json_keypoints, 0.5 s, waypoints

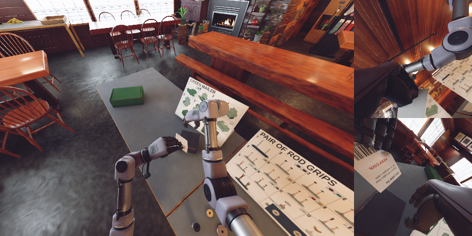R 647 -77 944, 9 -2 -100, 34 94 1, 32, tips 15 24 124, 23 70 125, 5 70 125, -13 71 122, -33 71 109. L 487 -9 997, 37 -85 -37, -1 40 -92, 0, tips 15 -44 123, 21 -53 125, 5 -51 126, -11 -46 121, -28 -48 109. Base. Head 1 50. Camera 237 1 1510, 64 1 -77, 1 -100 0
{"right": {"points": [635.9, -74.4, 1063.1, 638.5, -100.8, 943.3, 655.9, -52.3, 944.1], "thumb": [14.8, 23.8, 124.4], "index": [22.6, 70.4, 125.2], "middle": [5.0, 70.4, 125.5], "ring": [-12.9, 70.9, 121.6], "little": [-33.1, 71.2, 109.3]}, "left": {"points": [443.6, 93.8, 1042.0, 487.3, -4.6, 988.1, 487.5, -12.5, 1006.5], "thumb": [14.9, -43.9, 122.5], "index": [21.0, -53.4, 125.2], "middle": [5.0, -51.5, 125.8], "ring": [-10.6, -45.7, 120.8], "little": [-28.2, -47.9, 109.4]}, "base": [0.0, 0.0, 0.000], "head": [0.011, 0.873]}

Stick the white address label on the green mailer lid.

{"right": {"points": [632.3, -74.7, 1079.1, 637.1, -74.6, 956.4, 656.5, -28.1, 968.2], "thumb": [14.9, 23.5, 124.5], "index": [22.5, 70.1, 125.3], "middle": [5.0, 70.4, 125.0], "ring": [-12.9, 71.7, 121.6], "little": [-33.1, 71.0, 109.3]}, "left": {"points": [496.8, 127.2, 1036.3, 550.1, 28.7, 992.2, 554.3, 24.4, 1011.3], "thumb": [21.9, -74.9, 104.5], "index": [19.0, -30.3, 113.2], "middle": [5.0, -37.5, 116.8], "ring": [-10.8, -41.7, 118.7], "little": [-28.1, -48.4, 109.4]}, "base": [0.0, -0.1, 0.000]}
